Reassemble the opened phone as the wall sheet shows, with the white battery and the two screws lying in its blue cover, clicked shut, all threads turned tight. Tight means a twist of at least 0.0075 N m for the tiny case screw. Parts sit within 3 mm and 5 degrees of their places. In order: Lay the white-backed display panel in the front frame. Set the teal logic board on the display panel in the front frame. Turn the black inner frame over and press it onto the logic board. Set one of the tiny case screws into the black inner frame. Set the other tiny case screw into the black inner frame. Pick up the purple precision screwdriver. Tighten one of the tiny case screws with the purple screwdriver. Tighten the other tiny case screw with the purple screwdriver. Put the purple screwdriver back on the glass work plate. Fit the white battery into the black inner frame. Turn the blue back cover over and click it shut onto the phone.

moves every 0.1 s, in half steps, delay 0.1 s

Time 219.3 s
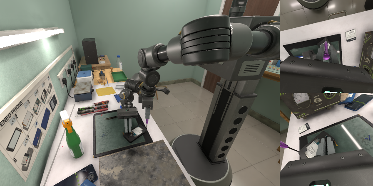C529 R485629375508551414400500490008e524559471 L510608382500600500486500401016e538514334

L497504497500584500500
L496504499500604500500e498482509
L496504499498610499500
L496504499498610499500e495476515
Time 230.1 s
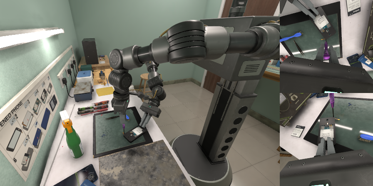C529 R503629386452562438421500562008e522565491 L480608373500600500477500403016e532516350

L494504498498628499500
L494504500498628499500
L494504500500626500500e498494509
L494504500500626500500e497504503
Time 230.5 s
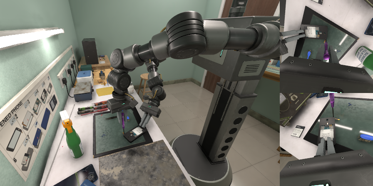C529 R503629386452562438421500562008e522565491 L479608373500600500410501457016e532512353

L496504499500626500500e499508504
L496504502499626502500e499502502
L497504503502626501500e500504497
L496504505500626500500e497504500
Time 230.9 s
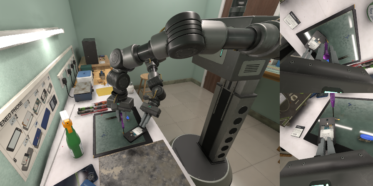C529 R503629386452562438421500562008e522565491 L479608373500600500410500543016e532513354

L499504504500624500500e500506503
L499504504500628500500
L502504504501626498500e498496499
L502504504501626498500e498500496
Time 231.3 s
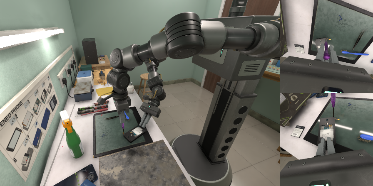C529 R503629386452562438421500562008e523565491 L478608374500600499477501597016e531512354

L503504503500624500500e501502496
L503504503501628498500e500500497
L504504501501626498500e501500496
L504504501501624498500e501500493
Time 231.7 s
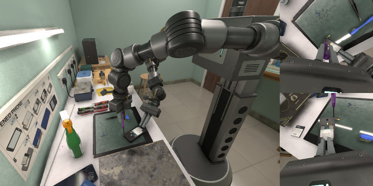C529 R503629386452562438421500562008e522565491 L479608375500600499552501585016e532512354

L506504500500624500500e502502491
L504504498501626498500
L503504497501618498500
L503504497500574500500
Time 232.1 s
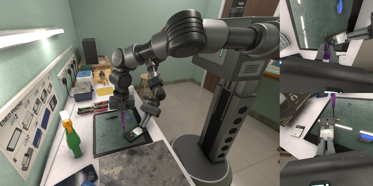C529 R503629386452562438421500561008e522565492 L480608375500600500600500502016e532511353

L501504498500530500500
hold
hold
L500500500
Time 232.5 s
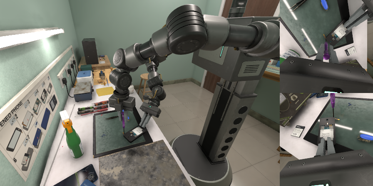C529 R503629386452562438421500561008e522565492 L480608375500600500595500469016e532509354

L500494500500492500500
L497494500500452500500
L494496500500406500500
L494500500500382500500
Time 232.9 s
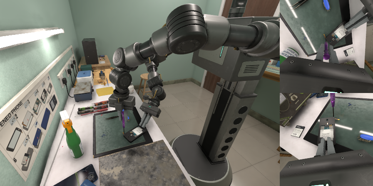C529 R503629386452563438421500561008e522565492 L480607375500600500598500482016e532509353

L494500500500378500500
L496502499500378500500
L496500499500378500500
L494500498500376500500
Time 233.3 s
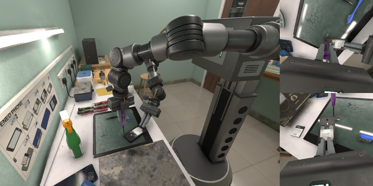C529 R503629386452563438421500561008e522565492 L479607375500600500577500563016e532515352

L495500496500376500500e499514502
L498500496500378500500e500504500
L498500496500378500500e502498501
L500502494500376500500e498498499
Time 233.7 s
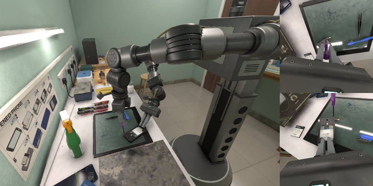C529 R502629386452563438421500562008e523565491 L478607375500600500500500600016e532518352

L501500496500378500500e501500496
L501498496500376500500e501498496
L501502496501376498500e498500499
L503500497501376498500e500500497
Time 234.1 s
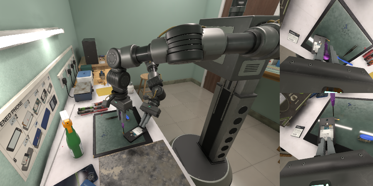C529 R502629386452562438421500562008e523565491 L479607374500600500422500562016e532518351

L504500498500378500500e502496494
L504500498500376500500e502496491
L504500498500376500500e501502493
L504500501500376500500e501500496
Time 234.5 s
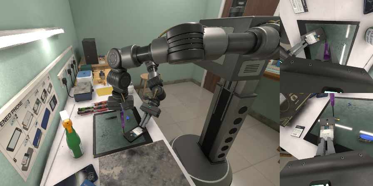C529 R503629386452562438421500562008e522565491 L479607373500600500402500479016e532518350

L504502501500376500500e498496496
L503500503500376500500e501500498
L503500503500376500500e501502498
L503502503501376498500e498504499
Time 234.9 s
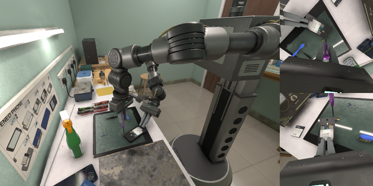C529 R502629386452563438421500562008e523565491 L480607373500600500455500411016e532518349

L502504504501386498500
L500506503500426500500
L500508500500478500500
L500506497500544500500e499488502
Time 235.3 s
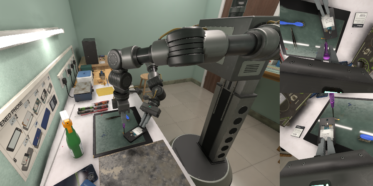C529 R503629386452562438421500562008e522565491 L481608374500600500528500404016e532520349

L500504497500594500500
L498504496500620500500
L495504496500624500500
L495504496500626500500
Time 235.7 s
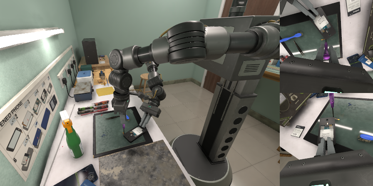C529 R503629386452562438421500562008e523565491 L481608374500600500476500403016e532517350

L494504498499624502500
L494504498499624502500
L493504499499626502500e498494509
L494504500500626500500e498502506
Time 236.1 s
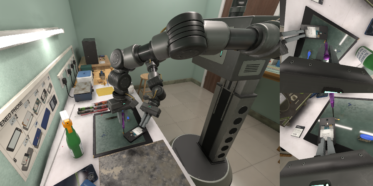C529 R503629386452562438421500562008e523565491 L480608373500600500410500457015e532512352

L493504502500626500500e498506506
L495504503500624500500
L496504505500624500500e497506503
L496504505500624500500
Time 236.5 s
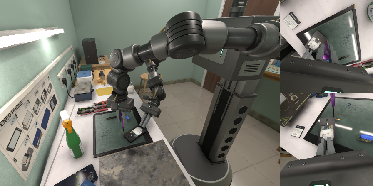C529 R503629386452562438421500562008e523565491 L479608373500600500410500544015e532512354

L497504503502624501500e502506501
L499504504502626501500e501506498
L500504506502624501500
L502504504500626500500e500496500
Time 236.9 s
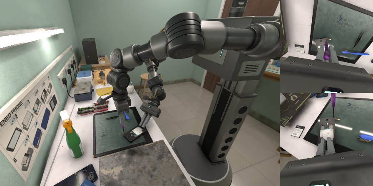C529 R503629386452562438421500562008e522565491 L478608374500600500466500594015e532513354

L502504504500624500500e500502494
L503504503501624498500e500504494
L503504503501624498500e500500494
L504504501501626498500e501500496
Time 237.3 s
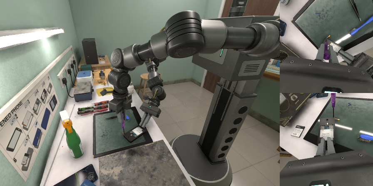C529 R503629386452562438421500562008e523565491 L479608375500600500561501579015e532512354

Re497500497 L506504500501624498500e501500496
L504504498500626500500e501496496
L504504498500616500500
L503504497500574500500
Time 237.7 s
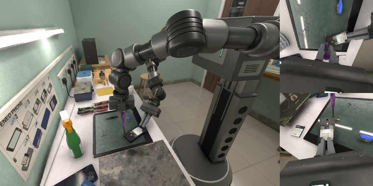C529 R503629386452563438421500562008e522564491 L480608375500600500600500502015e532511353

L501504498500528500500
hold
hold
L499498502
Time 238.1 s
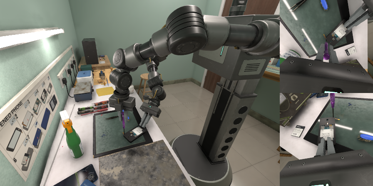C529 R503629386452562438421500561008e522564491 L480608375499600500595501468016e532509353

L499494502500490500500
L496494502500450500500
L494496500500406500500
L494498500501382498500
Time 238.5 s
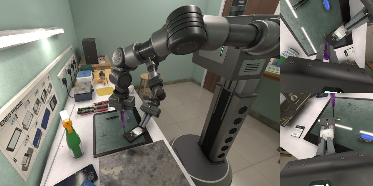C529 R503629386452562438421500561008e522564491 L480607375499600500598501482016e532510353

L494496498500376500500
L494498498500376500500
L494498498500378500500
L497500497500376500500
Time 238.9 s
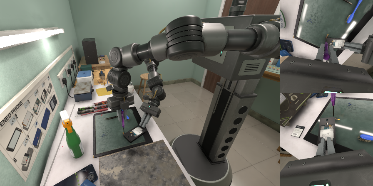C529 R503629386452563438421500561008e522564491 L479607375500600500578500563016e532515352

L497500495500376500500e501506498
L498502493500376500500e498498499
L500500494500378500500e500500497
L501500496500378500500e501502496
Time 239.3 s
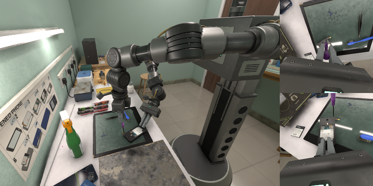C529 R503629386452562438421500562008e522564491 L478607374500600500499500600016e532518352

L501502496500378500500e500500497
L501500496500376500500e498496496
L503500497501376498500e501500496
L505500497501376498500e501498493
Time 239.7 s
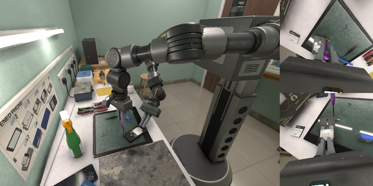C529 R503629386452562438421500562008e522564491 L479607373500600500422500563016e532518351

L505500497500376500500e502498491
L504500498500378500500e501496493
L504500501500374500500e501496496
L503500503500376500500e498498496
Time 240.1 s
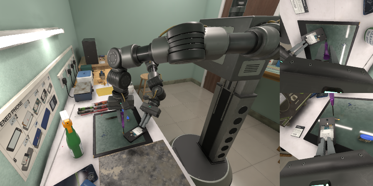C529 R503629386452562438421500562008e522564491 L480607373500600500402500479016e532518350

L505500504500376500500e501502496
L505500504500378500500e500500497
L503500503500376500500e498496499
L499500504501374498500
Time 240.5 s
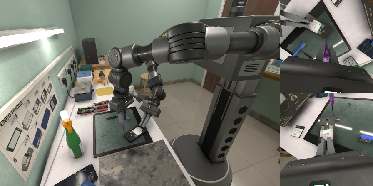C529 R503629386452562438421500562008e522564491 L481607373500600500454500411016e533517349

L496500505500386500500e498512506
L499502502500426500500
L499500502500472500500
L500500500500494500500
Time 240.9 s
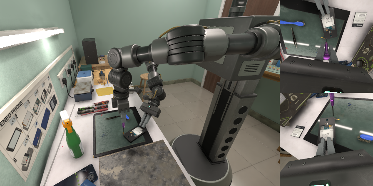C529 R502629386452562438421500562008e522564491 L480607374500600500528500404016e532519350

hold
hold
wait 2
L500502500
L502504501
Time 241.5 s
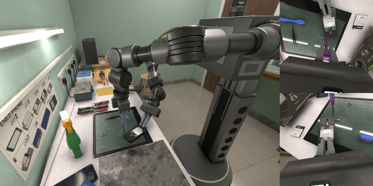C529 R503629386452562438421500562008e522564491 L480607374500600500531500405015e532519350

L502506501
L502504501
L500506500
L500508500500508500500
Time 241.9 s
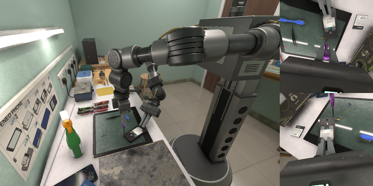C529 R503629386452562438421500562008e522564491 L481608375500600500531500405015e532520349

L498506499500550500500
L500504497500594500500
L500504494500620500500
L500504494500624500500e500470503
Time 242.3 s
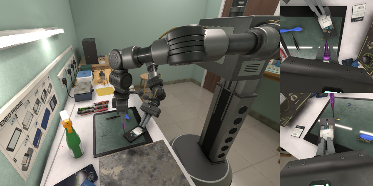C529 R503629386452562438421500562008e522564491 L481608374500600500497500400015e532519350

L497504495500624500500
L497504495498624499500
L495504496498622499500
L495504496500624500500e499494507
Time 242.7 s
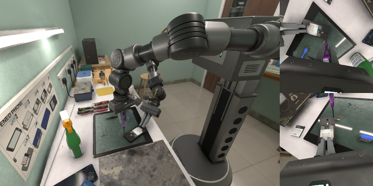C529 R503629386452562438421500562008e522565491 L480608373500600500421500439015e532513351

L494504498500624500500e499508502
L494504498500624500500e499510504
L494504500500626500500e498502506
L495504503500624500500e498506506
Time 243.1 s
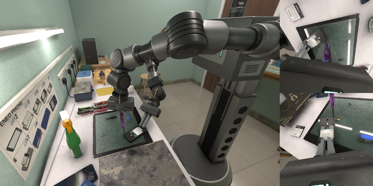C529 R503629386452562438421500562008e522565491 L479608373500600500403500523015e532513352

L495504503500624500500e498508506
L496504505500624500500e497506503
L496504505502624501500
L498504506500624500500e497498503
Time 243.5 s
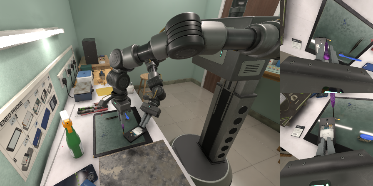C529 R503629386452562438421500562008e522565491 L478608373500600500457500590015e532513354

L499504504500624500500e498504499
L500504506500624500500e500504500
L502504504501622498500e500504500
L502504504501624498500
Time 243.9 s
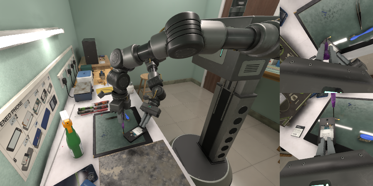C529 R503629386452562438421500562008e522565491 L478608374500600499543501590015e532513354

L503504503501624498500e500494500
L505504504500624500500e501500496
L506504502500624500500e501502493
L504504501501616498500
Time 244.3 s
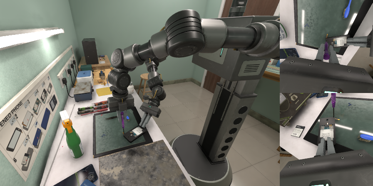C529 R503629386452562438421500562008e522565491 L479608375499600500597501523015e532512354

L503504500501574498500
L503504500500528500500
hold
hold
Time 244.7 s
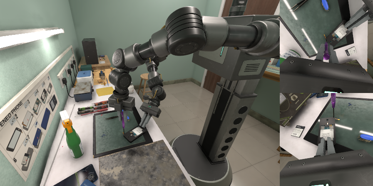C529 R503629386452562438421500561008e522564491 L480608375499600500595501469015e532510354

L498498499
L498494499501492498500
L496492499500450500500
L494496498500404500500
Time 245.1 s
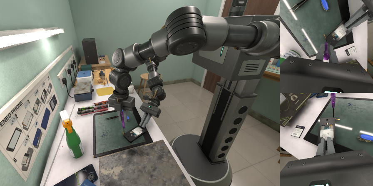C529 R503629386452562438421500562008e522564491 L480608375500600500595500470015e532510354

L494498498500380500500
L494498498500376500500
L497498497500378500500
L498498496500378500500
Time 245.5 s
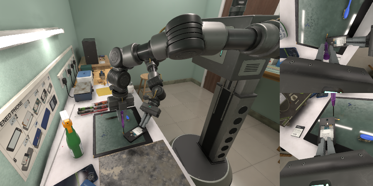C529 R503629386452563438421500562008e522564491 L479607375500600500589500545015e532514353

L498500496500378500500
L498500496500376500500e498508499
L500502494500376500500e498496499
L500500494500376500500e500494497
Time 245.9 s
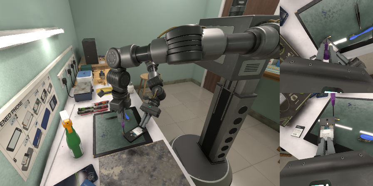C529 R503629386452563438421500562008e522564491 L479607374500600500522500598015e532519352

L501500496500376500500e498500496
L503500497501376498500e501500496
L503498497501374498500e501498496
L504500498500376500500e502500494
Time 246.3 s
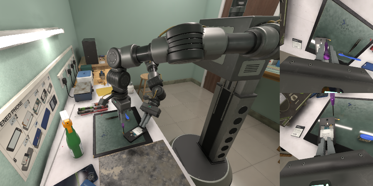C529 R503629386452562438421500562008e522565491 L479607373500600500438500579015e532518351

L506500500500376500500e501496493
L506502500500378500500e502496494
L504502501500374500500e500498494
L503502503500376500500e500500497
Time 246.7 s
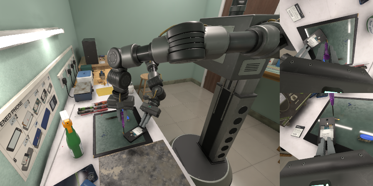C529 R503629386452563438421500561008e522564491 L480607373500600500400500501015e532517349

L502498504500374500500e498500499
L503500503501376498500e498500499
L502500504501378498500e496500502
L500500503500376500500e499498502
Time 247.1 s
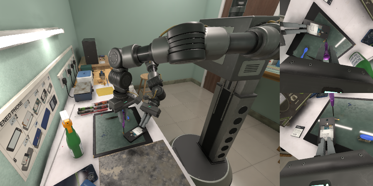C529 R503629386452562438421500562008e522565491 L481607374500600500437500423015e533517349

L499500504500376500500
L496500505500386500500
L497500503500426500500
L497500500500470500500
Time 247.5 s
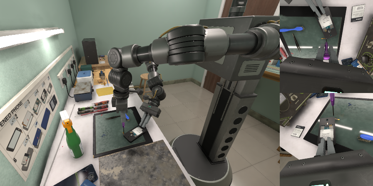C529 R503629386452562438421500562008e522565491 L480607374500600500518500402015e532519350

hold
hold
hold
L500502500
hold
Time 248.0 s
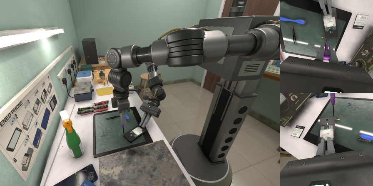C529 R503629386452562438421500562008e522564491 L480607375500600500531500405015e532520350

hold
hold
L503502500e500490497
L504504501e503490497
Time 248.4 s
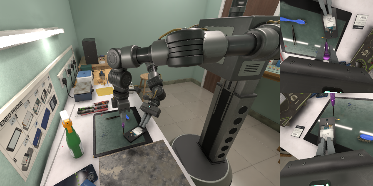C529 R503629386452562438421500562008e522564491 L480607375500600500531500405015e532520350

Le498488499
L500502500
L500504500
L500508500500510500500
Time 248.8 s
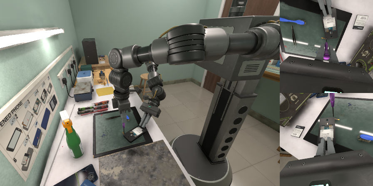C529 R503629386452562438421500562008e522564491 L481608375500600500531500405015e532518350

L500506497500550500500
L501504496500594500500
L500502494500618500500
L500502494500622500500
